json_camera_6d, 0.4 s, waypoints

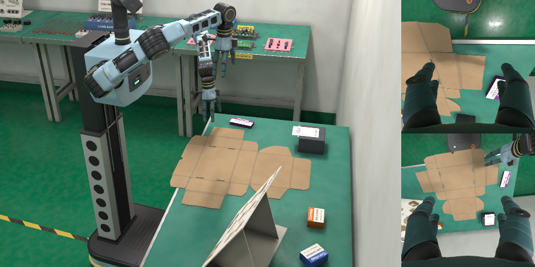R 93 -265 1890, 2 85 53, 35 -50 79, 112, tips 19 -66 131, 19 66 131, -19 66 131, -19 -66 131. L 55 -90 2226, 14 92 38, 28 -40 87, 112, tips 19 66 131, 19 -66 131, -19 -66 131, -19 66 131. Base. Camera 1193, -2 -85 -53
{"right": {"position": [0.093, -0.265, 1.890], "rotation": [-0.935, -0.170, 0.310, 0.353, -0.499, 0.791], "gripper": 0.112, "thumb": [0.019, -0.066, 0.131], "index": [0.019, 0.066, 0.131], "middle": [-0.019, 0.066, 0.131], "ring": [-0.019, -0.066, 0.131]}, "left": {"position": [0.055, -0.090, 2.226], "rotation": [-0.950, 0.013, 0.312, 0.281, -0.399, 0.873], "gripper": 0.112, "thumb": [0.019, 0.066, 0.131], "index": [0.019, -0.066, 0.131], "middle": [-0.019, -0.066, 0.131], "ring": [-0.019, 0.066, 0.131]}, "base": [0.000, 0.000, 0.000]}

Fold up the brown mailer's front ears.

{"right": {"position": [0.093, -0.265, 1.890], "rotation": [-0.935, -0.169, 0.311, 0.353, -0.500, 0.791], "gripper": 0.112, "thumb": [0.019, -0.066, 0.131], "index": [0.019, 0.066, 0.131], "middle": [-0.019, 0.066, 0.131], "ring": [-0.019, -0.066, 0.131]}, "left": {"position": [0.023, -0.112, 2.252], "rotation": [-0.971, -0.104, 0.215, 0.236, -0.557, 0.796], "gripper": 0.112, "thumb": [0.019, 0.066, 0.131], "index": [0.019, -0.066, 0.131], "middle": [-0.019, -0.066, 0.131], "ring": [-0.019, 0.066, 0.131]}, "base": [0.000, 0.000, 0.000]}
